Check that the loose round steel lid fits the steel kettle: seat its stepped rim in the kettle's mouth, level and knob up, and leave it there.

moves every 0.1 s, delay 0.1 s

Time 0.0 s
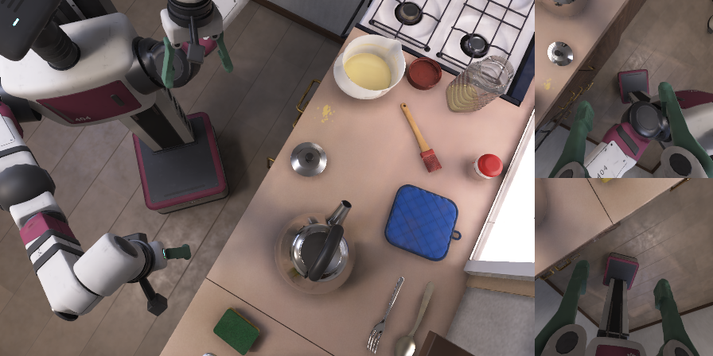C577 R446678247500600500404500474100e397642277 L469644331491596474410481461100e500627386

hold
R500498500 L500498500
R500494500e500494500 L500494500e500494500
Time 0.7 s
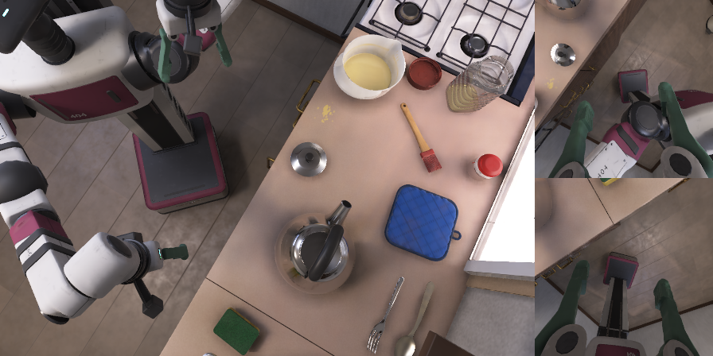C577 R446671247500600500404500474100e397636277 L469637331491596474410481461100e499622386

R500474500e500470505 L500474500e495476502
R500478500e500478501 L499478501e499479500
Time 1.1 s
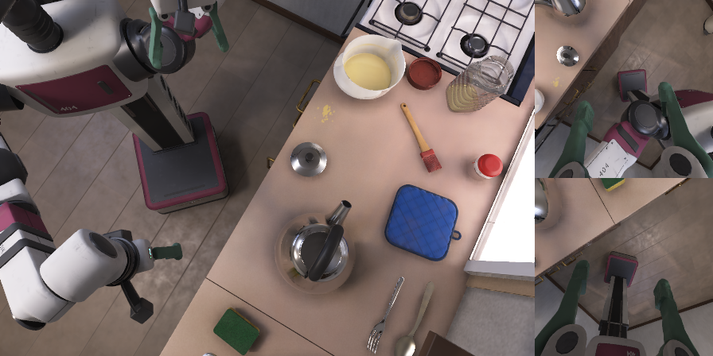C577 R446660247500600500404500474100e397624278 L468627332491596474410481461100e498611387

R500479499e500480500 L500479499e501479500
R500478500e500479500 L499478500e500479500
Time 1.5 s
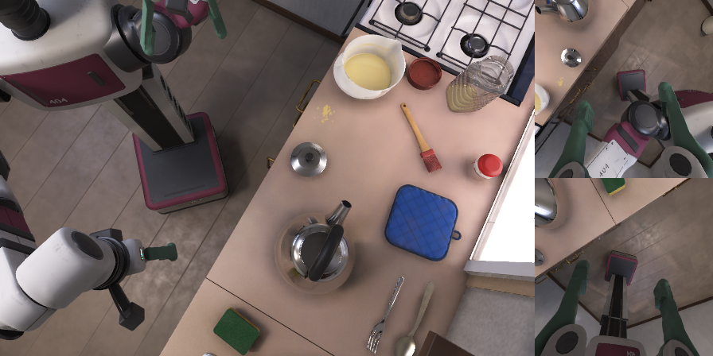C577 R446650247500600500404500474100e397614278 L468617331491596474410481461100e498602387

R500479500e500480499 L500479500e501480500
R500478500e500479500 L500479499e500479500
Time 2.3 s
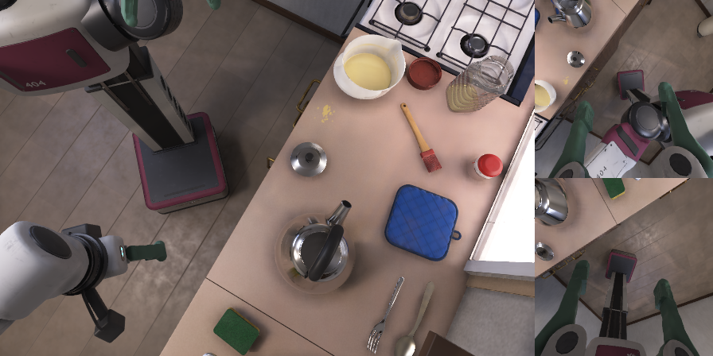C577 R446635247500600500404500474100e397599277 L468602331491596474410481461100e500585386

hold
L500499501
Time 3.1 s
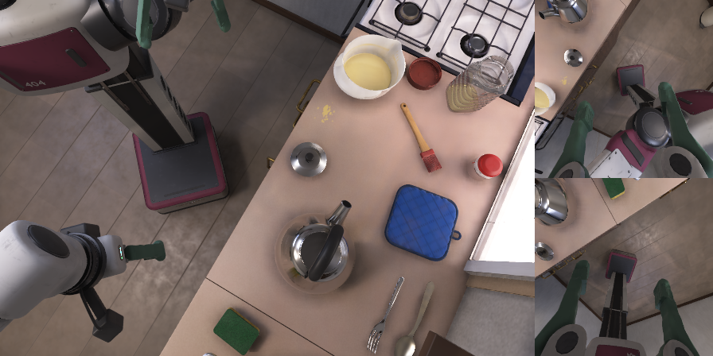C577 R446635247500600500404500474100e397599277 L472610326487597482409481464100e504587381

L519540473507508506500
L518539474505507507500
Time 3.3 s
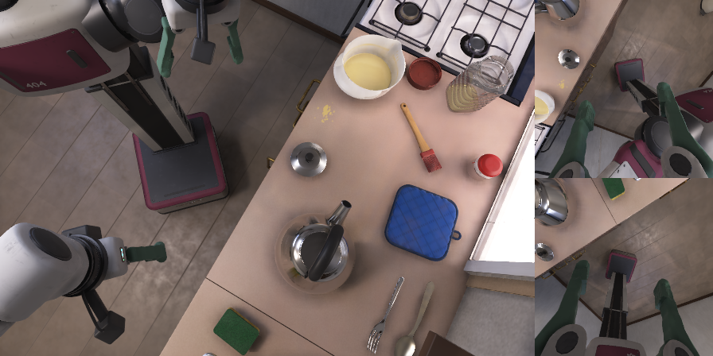C577 R446635247500600500404500474100e397599277 L477619320481598490407479469096e509592375

L518539475503506509500
L520540476501504509497
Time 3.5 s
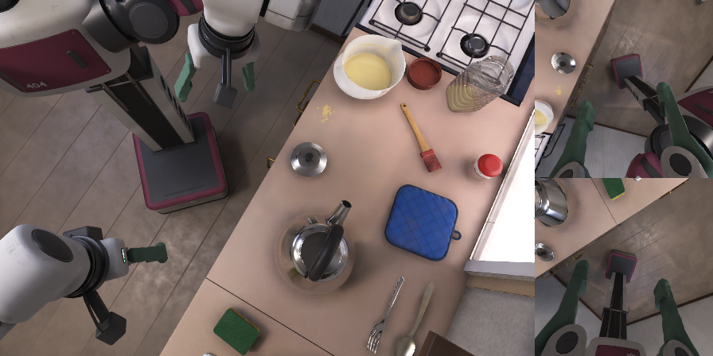C577 R446635246500600500404500474100e397599277 L481628314474596495407474473096e512594371

L523540477499502509500
L524540477497501509500
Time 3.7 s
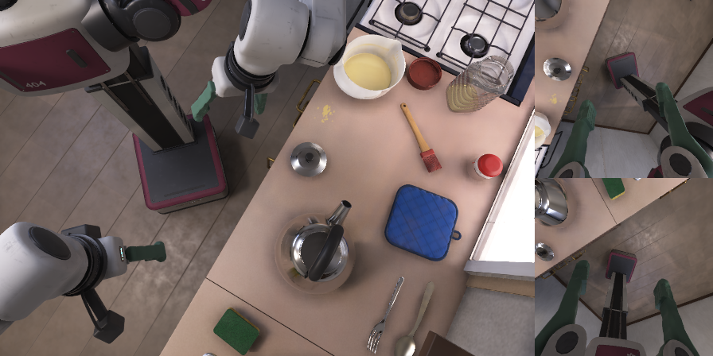C577 R446635247500600500404500474100e397599277 L485638309466594497409467475093e512595369

L524541477494500508500
L523542478491499507497
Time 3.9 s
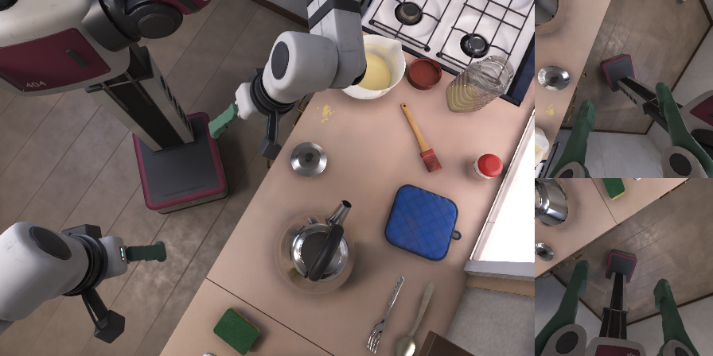C577 R446635247500600500404500474100e397599277 L490647304459591496412459476093e512594367

L521543479487497506500
L520543480484495504500
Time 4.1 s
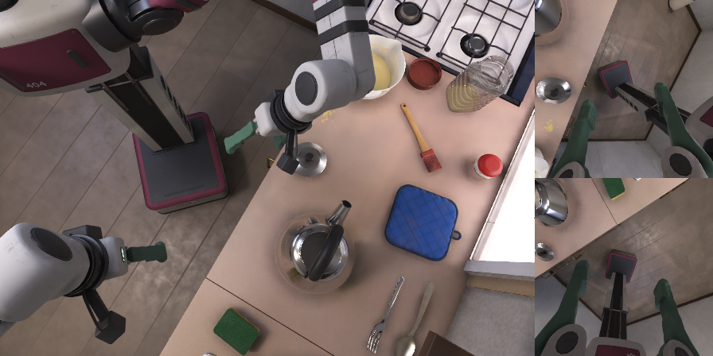C577 R446635247500600500404500474100e397599277 L495657299453588489415452479090e512594364

L518540483483494502500
L517537486482492500497
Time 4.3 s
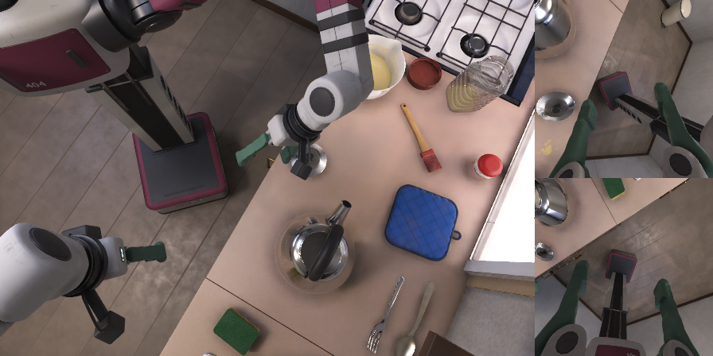C577 R446635247500600500404500474100e397599277 L499666296451584477418447482090e514597363

L515532488482491498500
L515527492483490496500
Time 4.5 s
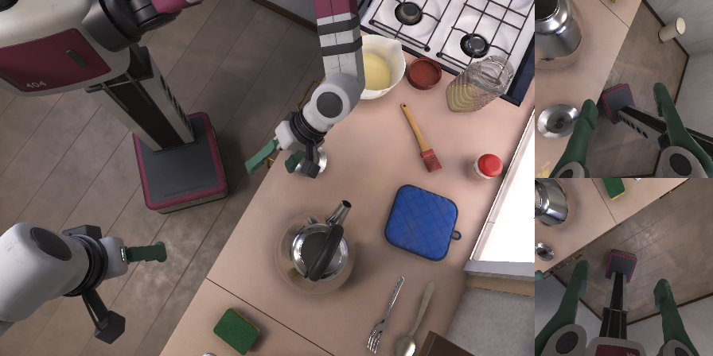C577 R446635247500600500404500474100e397599277 L503674293452580463419444484087e515600364

L516523496485489494500
L516520498486488492497
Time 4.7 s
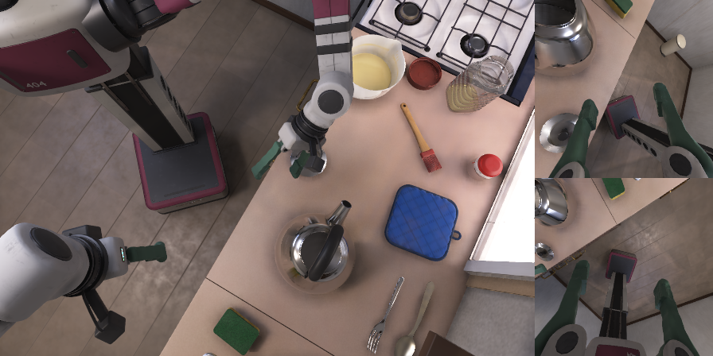C577 R446635247500600500404500474100e397599277 L506680292457576451419444485087e516604368

L516518500488487491500
L516516503489487490500
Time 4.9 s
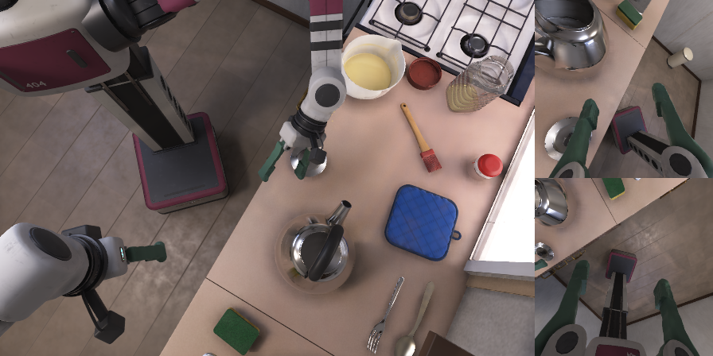C577 R446635247500600500404500474100e397599277 L509684292467572440417447483084e517609373

L515514505491488489500
L514512506493488488497
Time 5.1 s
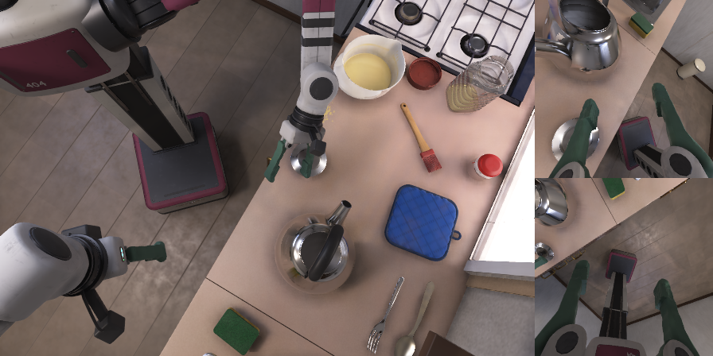C577 R446635247500600500404500474100e397599277 L513688293479569431415452478084e517615380

L514510507494487487500
L513509508495487486500e489534528
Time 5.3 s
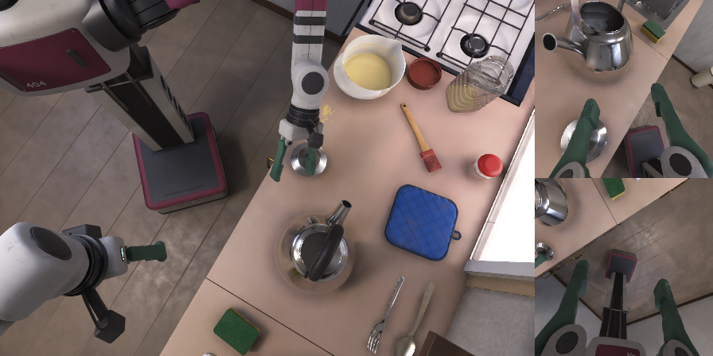C577 R446635247500600500404500474100e397599277 L516690294492567426413459473081e516621386

Re500500500 L512509509497488486500e484543528
L512509511499488487500
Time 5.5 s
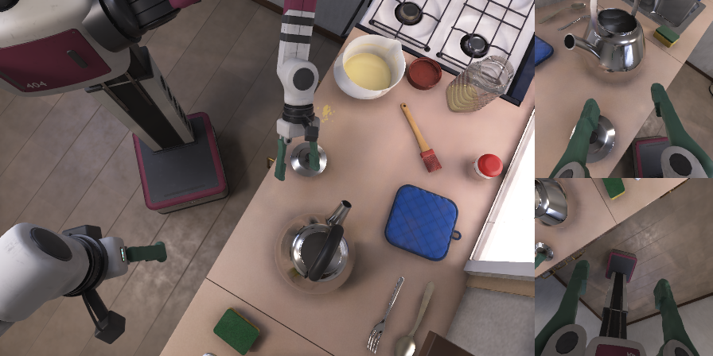C577 R446635247500600500404500474100e397599277 L519692296506564423412467465081e513628392

L511509512501487487500
L512510512502486487500
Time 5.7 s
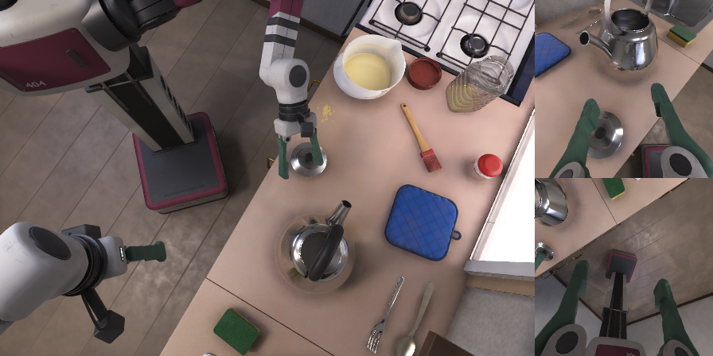C577 R446635247500600500404500474100e397599277 L522694299520562424413476457081e509639398

L511512512503487489500
L509514512504488491500
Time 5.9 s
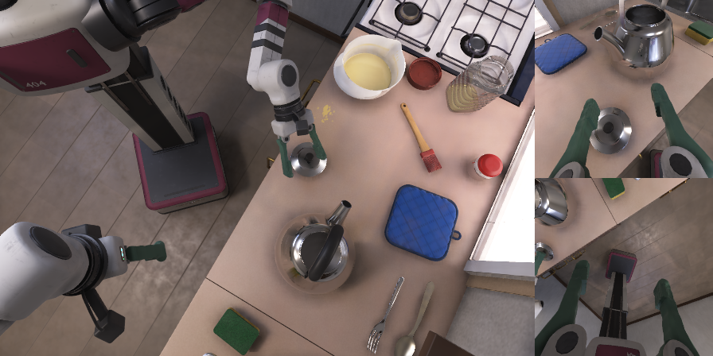C577 R446635247500600500404500474100e397599277 L525696301533561428416485448081e503652401

L507513510505490494500
L504510507504493497500
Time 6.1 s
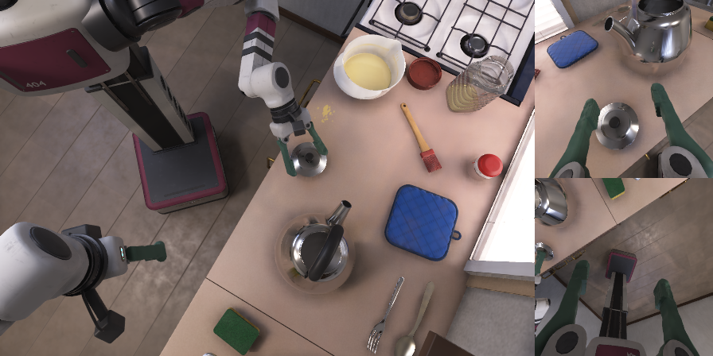C577 R446635247500600500404500474100e397599277 L526700304543561433420492441081e495664401

L502506504
L501503502501499499500
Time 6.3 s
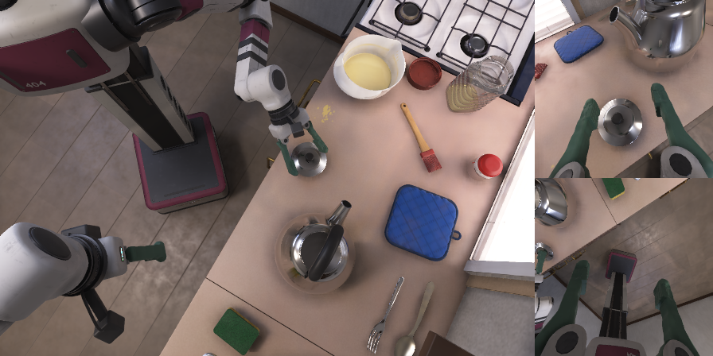C577 R446635247500600500404500474100e397599277 L527702305547562437422494437081e491669400

hold
hold
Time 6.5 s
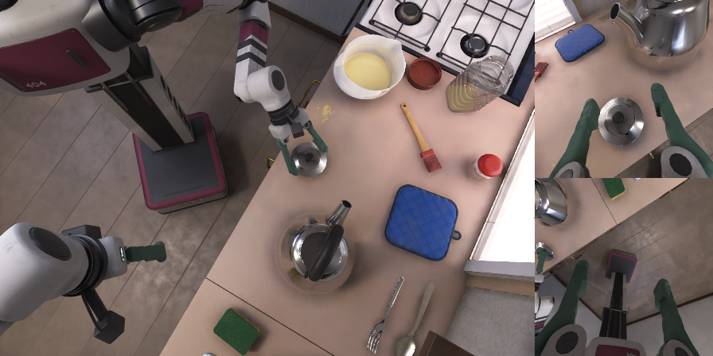C577 R446635247500600500404500474100e397599277 L527702305547562437423495437081e490670400

hold
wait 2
L505508506501497499482
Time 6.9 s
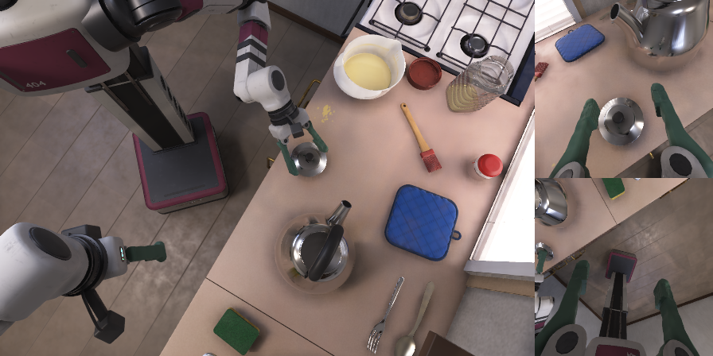C577 R446635247500600500404500474100e397599277 L527702305547562437423495437081e490671400

L509517512502495498465
L507520511502496497500
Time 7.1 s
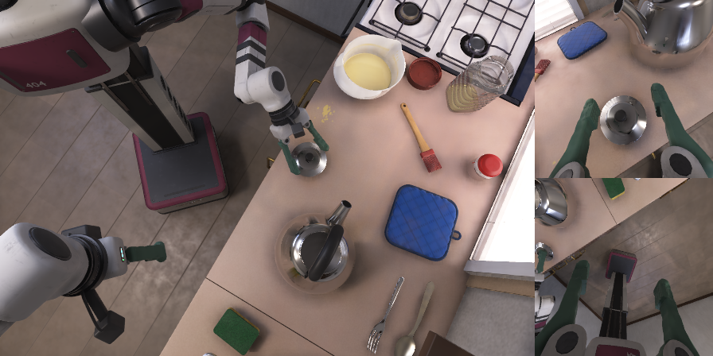C577 R446635247500600500404500474100e397599277 L529705307550562439424497435081e489672400

L504520508501497498460
L501516505500498499460
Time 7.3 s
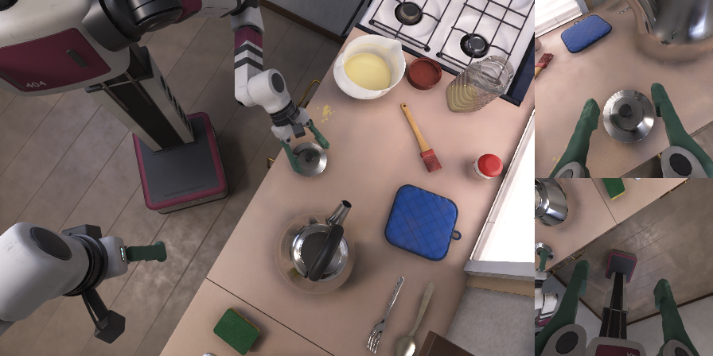C577 R446635247500600500404500474100e397599277 L530709309553562442426499432081e485675400

L499511502500499499460
L499506501501500500460
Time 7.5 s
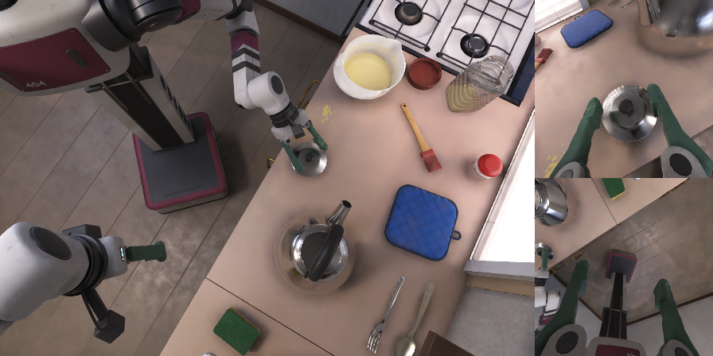C577 R446635247500600500404500474100e397599277 L531713310554561442427500432067e481678400

R500500500 L500502501500500500460
L500500500500500500462
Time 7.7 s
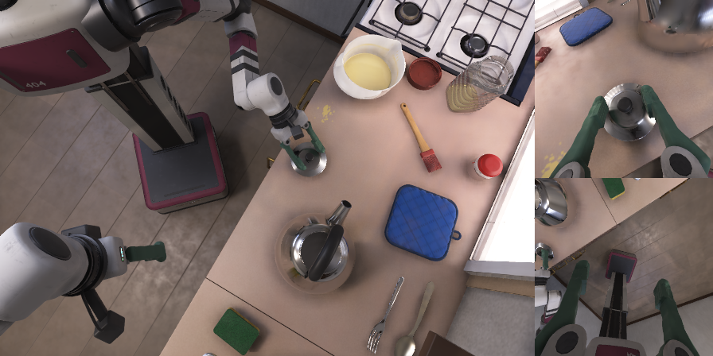C577 R446635247500600500404500474100e397599277 L530713310554561442427500432049e480679399

hold
hold
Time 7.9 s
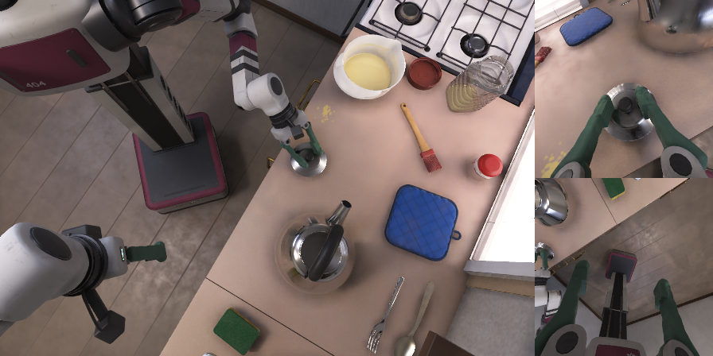C577 R446635247500600500404500474100e397599277 L530713310554561442427500432031e480679400

hold
hold
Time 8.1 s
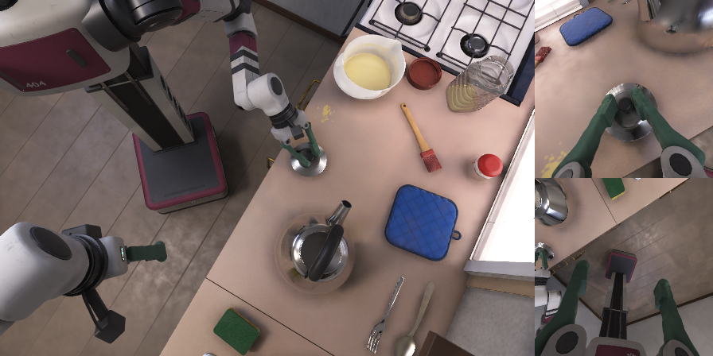C577 R446635247500600500404500474100e397599277 L530713310554562443427500432022e480679399

hold
L499488498
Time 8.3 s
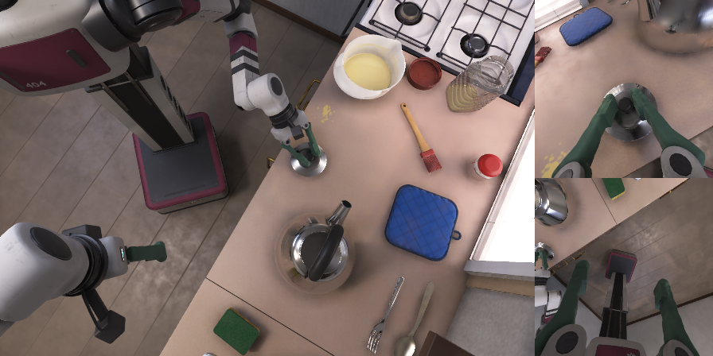C577 R446635247500600500404500474100e397599277 L530713310554562443427500432022e480679399

L498474494500500500492
L495466486500498500500
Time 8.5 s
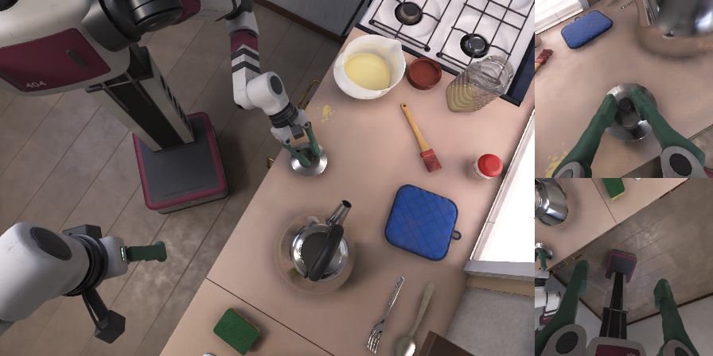C577 R446635247500600500404500474100e397599277 L530710310554562442427500432022e481678400

L492463476500495500500
L491464468500493500500
